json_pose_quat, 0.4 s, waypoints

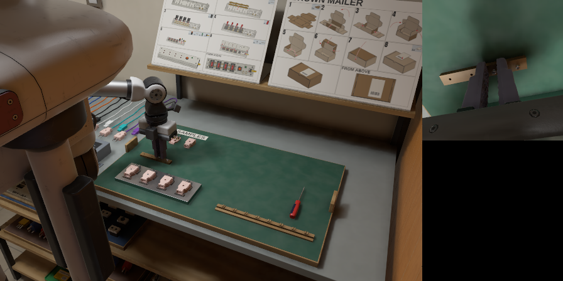R 674 87 841, 0 -1 -100, -1 -100 1, 13. Base. Camera -130 -481 1505, 76 37 -54, 43 -90 0
{"arm": {"position": [0.674, 0.087, 0.841], "rotation": [0.004, 1.000, -0.004, -0.001], "gripper": 0.013}, "base": [0.000, 0.000, 0.000]}

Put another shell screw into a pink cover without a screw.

{"arm": {"gripper": 0.000}}
